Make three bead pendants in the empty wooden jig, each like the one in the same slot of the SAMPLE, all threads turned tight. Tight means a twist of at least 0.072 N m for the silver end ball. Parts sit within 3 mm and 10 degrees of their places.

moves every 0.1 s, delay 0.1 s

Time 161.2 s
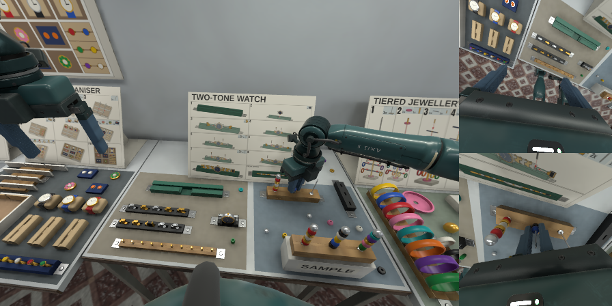C540 R550615342500600501592500540016e610552296 L424556314500600500599500512110e375523262

hold
hold
R500495501500499500500
R500486501501497500500
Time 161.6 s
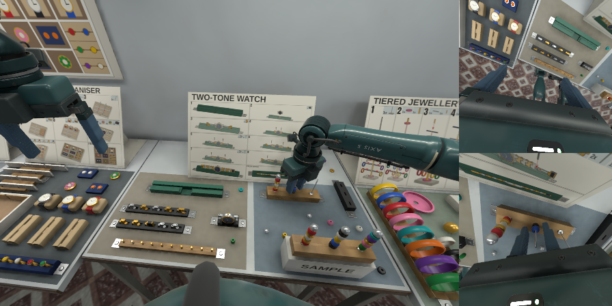C540 R550615342500600501591500541029e610551296 L424556314500600500599500512110e375523262

R500475500501492500500
R500465500501484501500
R498464497502476501500
R495471491503471502500
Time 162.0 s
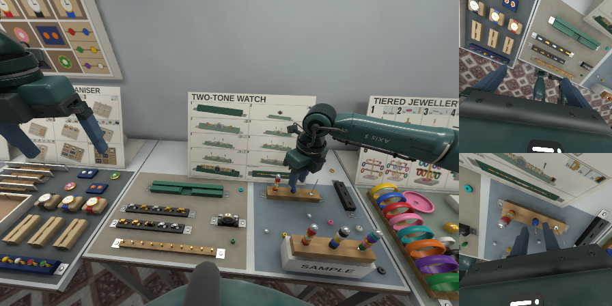C540 R550602342499600503582499557029e611547295 L424556314500600500599500512110e375523262

R493482486502468503500
R492493483502466503500e506496493
R491498482502466503500e505497494
R491500481501466503500e505499494
